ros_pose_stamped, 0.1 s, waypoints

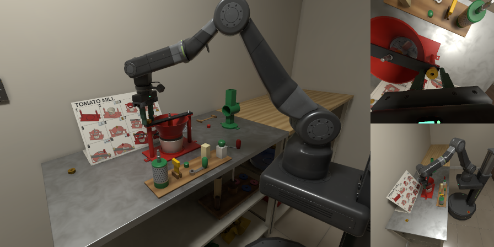R 616 270 190, 0 0 -100, -28 96 0, 38. Base. Camera -53 730 475, 65 -67 -36, -73 -68 -4
pose: {position: {x: 0.6164, y: 0.2701, z: 0.1904}, orientation: {x: 0.144, y: -0.990, z: 0.000, w: 0.001}}
gripper: {position: 0.0382}
base: {forward: 0.0000, left: 0.0000, turn_left: 0.000}

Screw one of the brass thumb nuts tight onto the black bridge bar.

pose: {position: {x: 0.6164, y: 0.2703, z: 0.1907}, orientation: {x: 0.141, y: -0.990, z: 0.000, w: 0.001}}
gripper: {position: 0.0002}
base: {forward: -0.0002, left: -0.0008, turn_left: 0.000}
